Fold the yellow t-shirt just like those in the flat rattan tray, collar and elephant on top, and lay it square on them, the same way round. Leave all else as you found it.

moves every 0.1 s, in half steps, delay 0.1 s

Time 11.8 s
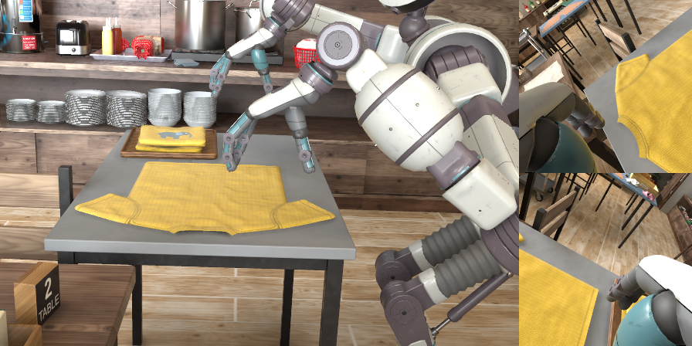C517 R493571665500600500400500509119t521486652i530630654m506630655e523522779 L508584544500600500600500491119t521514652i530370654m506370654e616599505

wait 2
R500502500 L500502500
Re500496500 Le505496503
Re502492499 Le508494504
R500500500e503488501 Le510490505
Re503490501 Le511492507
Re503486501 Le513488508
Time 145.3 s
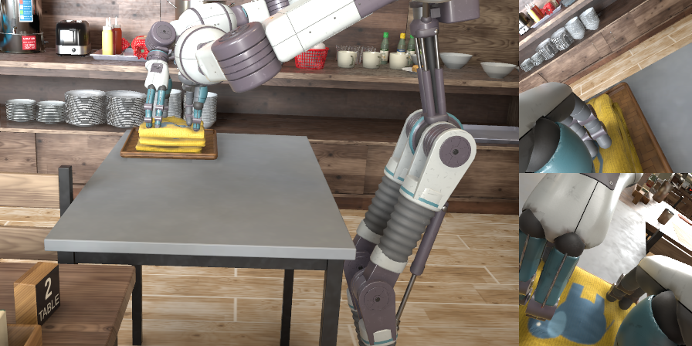C517 R431603727501600500493500400119t521486652i530629654m505631655e521522810 L458604718499600500516500401052t521478654i529406655m506406655e494540584

R502514499 L499514498
R500512500 L499512498
R500510500 L502512499
R500510500e496498499 L500510500
R500510500 L500510500
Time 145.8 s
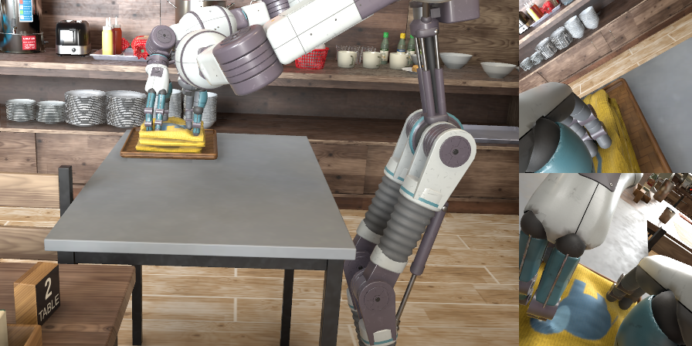C517 R431605727501600500493500400119t521486652i530629654m505631655e521523809 L458607718499600500516500401052t521478654i529406655m506406655e495541585

R498510501 L500510500
R498508501 L500508500t501500499
Rm501499500
hold
Lt501501500i501500500
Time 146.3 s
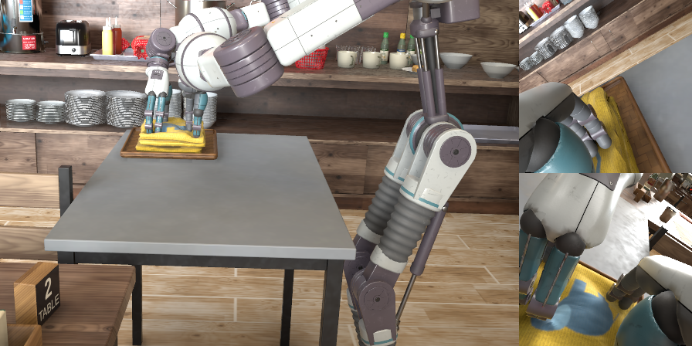C517 R431607727501600500493500400119t521486652i530630654m506630654e521523809 L458608718499600500516500401051t521478653i530406655m506406654e496542585

Rt501500500i500501500
hold
Lt501501501
R500502500 Lm500499500
R500504500m499500500 L497504499i500499499
Rt500501500 Lt500501500
L500504500
R498504501 L500504500
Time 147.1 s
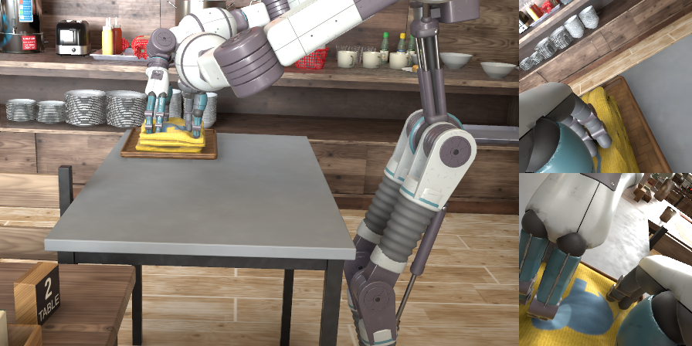C517 R431607727500600500493500400119t522486651i530629654m506630654e521523809 L458609718499600500516500401052t522478653i530406654m506406654e496542585

Li499499500
R500504500t500501500 Lm499499500
Rt500503500i499501499 L500504500i499500501
R500504500t500504500 Li500500501
Rt500504501i500502499
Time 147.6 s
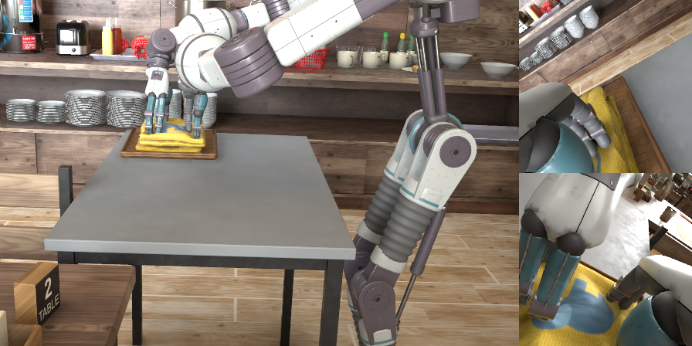C517 R431608727500600500493500400119t522489651i529627654m506630654e521523809 L458609718499600500516500401052t521478653i529406655m505406654e496542585

R498506501t500503501 L497504499
Ri501505498
Lm501499500
Ri500506498 L500504500i501500500m501499501
Ri500506498
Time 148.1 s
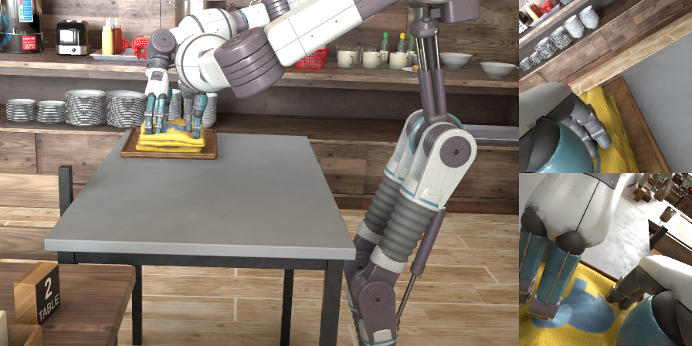C517 R431608727500600500493500400118t522491652i530628654m506630654e521524809 L458609718499600500516500401052t521478653i530406655m506405654e496542585

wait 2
R500502500
hold
Ri501500500
Ri501499501m500499501 Lt500502501
Li500499500
Ri500498501
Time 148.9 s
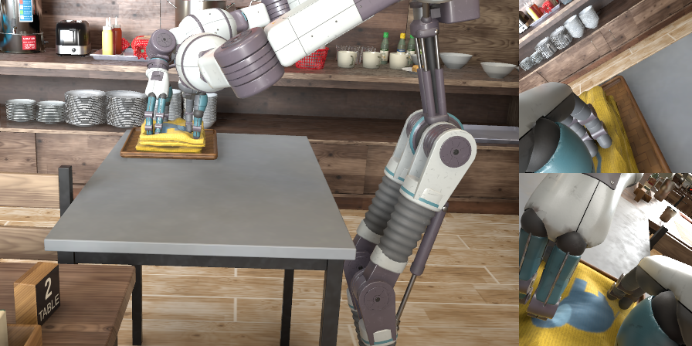C517 R431608727500600500493500400119t522491652i530631653m506631655e521524809 L458609718499600500516500401052t521479654i530406655m506406655e496542585

Lt500501500
Rm500499500 Li499499500
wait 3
Ri500499501
Li501500500m499500500
hold
Rm500500499 Lt501501499
hold
Lm500499500
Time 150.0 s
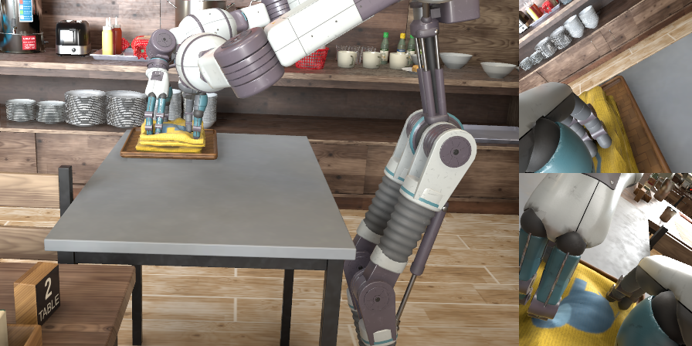C517 R431608727500600500493500400118t522491652i530629654m506630654e521524809 L458609718499600500516500401052t521478653i530406655m505406655e496542585

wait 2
R500498500m499500501 L497498499m501499500
R500492500 L497492499t500501501
R498480501i500501500 L498482501
R498470501 L500470500499502498500
R500460500t500497500 L500460500
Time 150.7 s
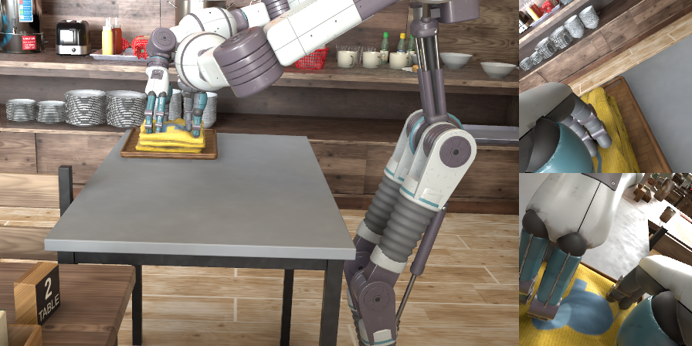C517 R431605727500600500493500400118t522491652i530629654m505630655e521522810 L458607718499600500516500401054t521479653i530406655m506405654e495541584

R500456500t500495500m501500500 L502454499t500499500m500501500
R500454500 L502458499
R500460500t500498500 L499460498
R500468500500500500500 L500468500
R499478498 L500478500
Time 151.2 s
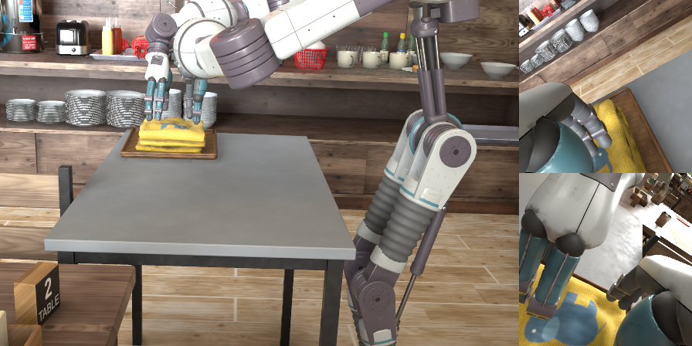C517 R431595727500600500493500400119t522486652i530630654m506630655e522518812 L458596718500600500516500401053t522479653i530406655m506406654e493537583

R500486500 L500488500
Re499490503
hold
hold
hold
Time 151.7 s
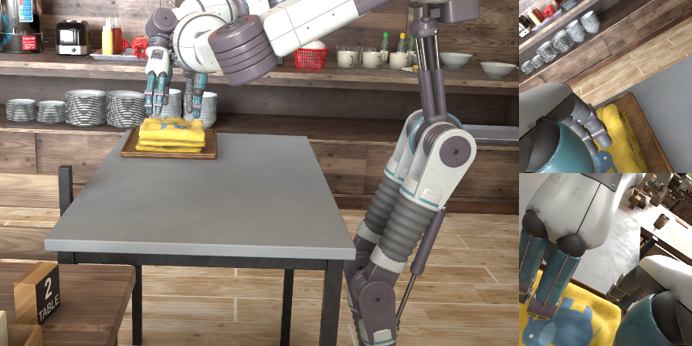C517 R431592727500600500493500400119t522486652i530630654m506630655e521517812 L458594718500600500516500401053t522479653i530406655m506406654e492536583

hold
R502496506500504500500 L503494495502498499500t500501500i500499500m500499500
R504490511500506500500 L505490488502494499500t500504500i500496500m500495500
R507484515500508500500 L507486483500492500500t500507500i500492500m500492500
R509482514500510500500 L511486482500492500500t500510500i500490500m500490500e502490480
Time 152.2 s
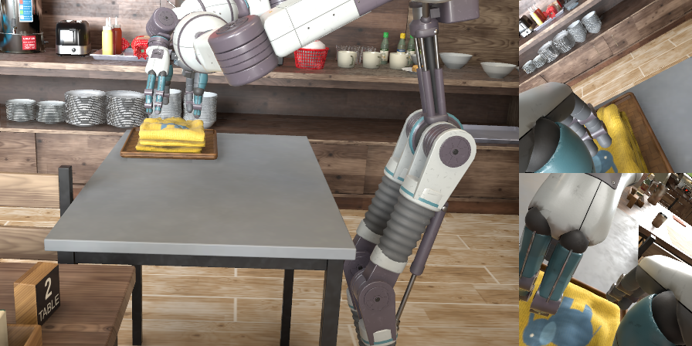C517 R431591728500600500491500400119t522486652i530630654m506630655e523516814 L458592716500600500518500402057t521481653i530403655m506403654e493536581

R508482518500512500500 L512484479500490500500t500511500i500489500m500489500
R509480522500512500500 L512482477500490500500t500511500i500489500m500489500
R512478525500514500500 L513480475499488498500t500511500i500489500m500489500
R515474527500516500500 L514476470499486498500t500511500i500489500m500489500
R518470530500518500500 L519472467500484500500t500512500i500490500m500489500
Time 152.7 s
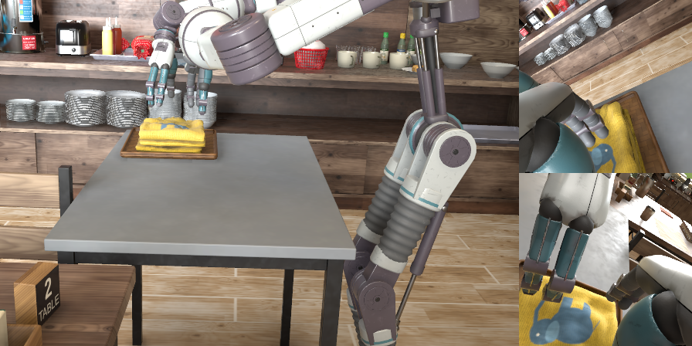C517 R434586733500600500480500402119t522486652i530630654m506630655e529511819 L461588711501600500527500404091t521497654i530386655m506386654e495534573

R521468531500520500500 L522470465500482500500t500511499i500490500m500489500
R522466537500522500500 L523470461500480500500t500510498i499495500m500489500
R525466538500524500500 L524470458500478500500i500494499
R530468541500526500500 L526470456500478500500t500504499i500496499
R534470541498528501500 L528470455500476500500
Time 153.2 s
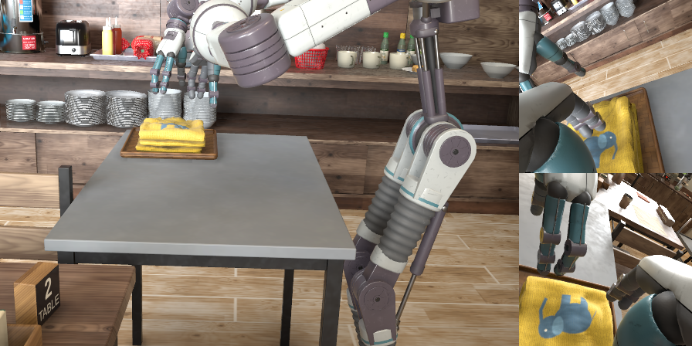C517 R440578742500600501462501408119t522486652i530630654m506630655e541504827 L467580701500600501543501410119t521512652i530372654m506370655e500534563

R535474543498528501500 L529472455499474498500
R537476543500530500500 L531474454497472499500
R541478541500532500500 L532476456498472501500e519498469
R543480543500534500500 L533478458498472501500
R545482540500534500500 L531478458500472500500
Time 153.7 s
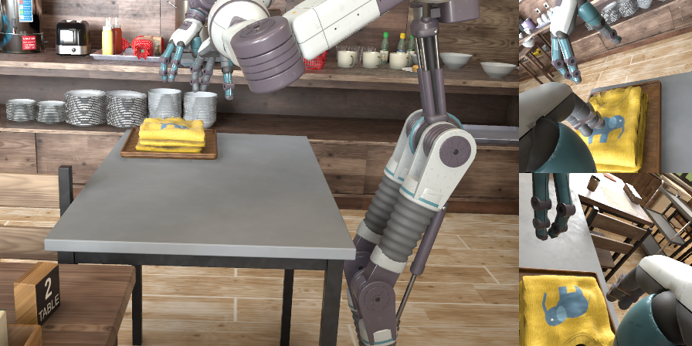C517 R449571752500600500439500421119t522486652i530630654m506630655e558494835 L474573690500600501563501422119t521514652i530371654m506370655e506535554

R546484538500532500500 L529480461499472498500
R547486533500530500500 L528482464497474499500
R546486531500528500500 L529486465497474499500
R545490529500526500500 L526486470498476501500
R542492526500524500500 L525490473498478501500
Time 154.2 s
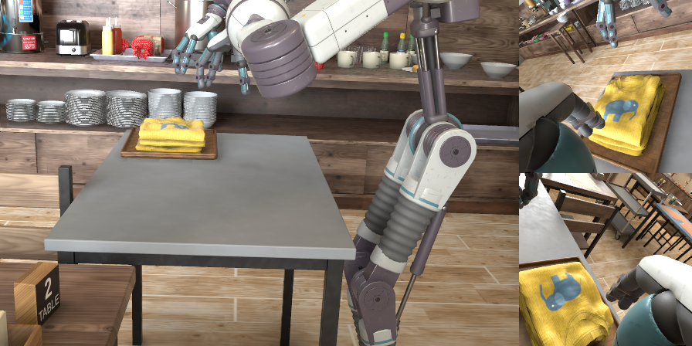C517 R460567761500600500420500440119t522486652i530630654m506630655e574484839 L481569680500600501580501439119t521514652i530371654m506370655e511537549

R539494523500522500500 L522490476498482501500
R534494521500520500500 L519494479499484498500
R531496517502518499500 L515494482499486498500
R528498514501516497500 L514496485500486500500
R523498513499512498500 L513496487498488501500e500498500
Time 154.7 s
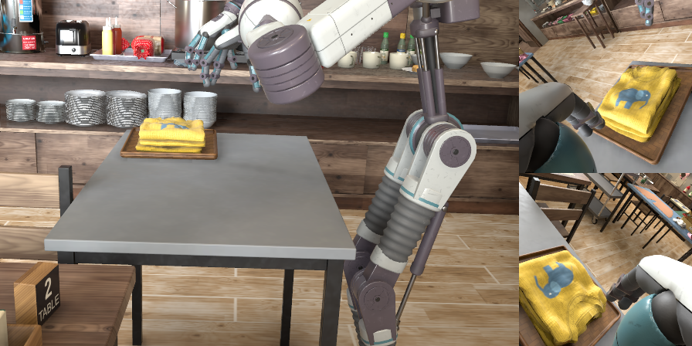C517 R469566766500600501410500456119t522486652i530630654m506630655e583477840 L486566675500600501588501452119t521514652i530371654m506370655e513539548

R521500512500510500500 L511498488498490501500
R518500511500510500500 L510496491498492501500
R517502507500510500500 L510500492499494498500
R510498505 L507500496499496498500
L501500497
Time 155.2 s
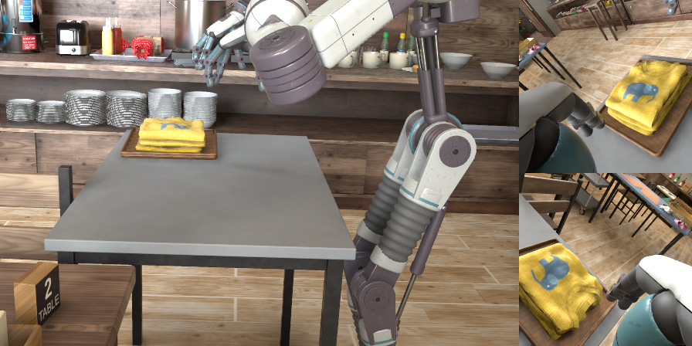C517 R474566769500600500407500464119t522486652i530630654m506630655e588474840 L489566672500600501591500459119t521514652i530371654m506370655e514539547

hold
hold
hold
hold
hold
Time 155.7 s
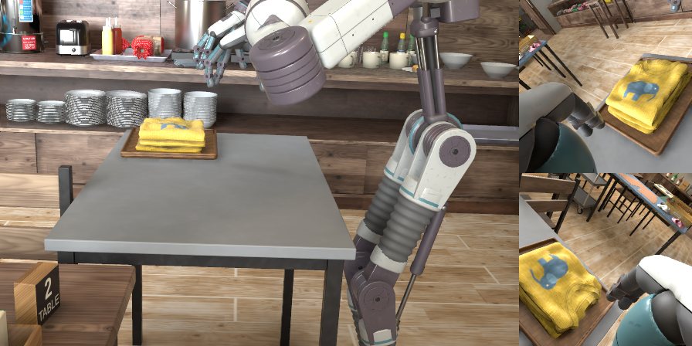C517 R474566769500600500407500464119t522486652i530630654m506630655e588474840 L489566672500600501591500459119t521514652i530371654m506370655e514539548

hold
hold
hold
hold
hold
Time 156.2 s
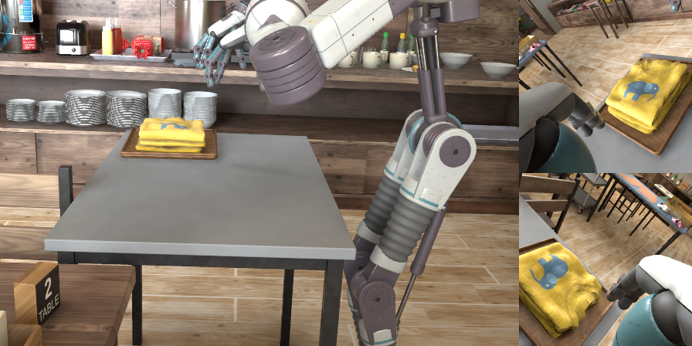C517 R474566769500600500407500464119t522486652i530630654m506630655e588474840 L489566672500600501591500459119t521514652i530371654m506370655e514539548

hold
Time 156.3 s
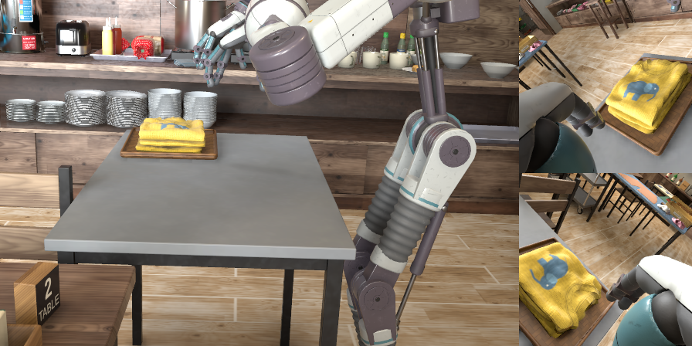C517 R474566769500600500407500464119t522486652i530630654m506630655e588474840 L489566672500600501591500459119t521514652i530371654m506370655e514539548

hold
hold
hold
hold
hold
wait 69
done
